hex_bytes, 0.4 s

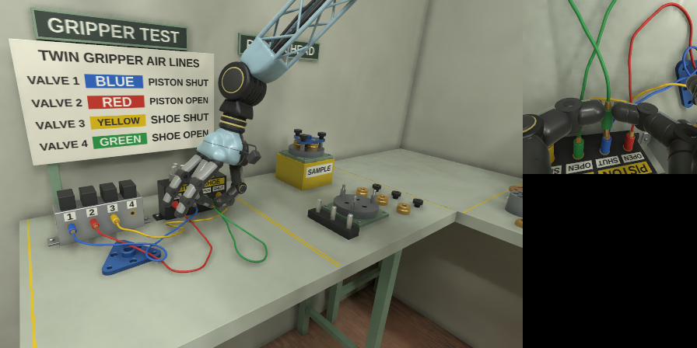R -98 306 655, -22 96 -19, -72 -29 -63, 6, tips 0 -17 159, 30 94 176, 0 12 161, -30 95 176. Camera 369, 2 33 95, 100 -5 0

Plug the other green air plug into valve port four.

794C279607137E67F5FFF800800800800800800800800800800800800
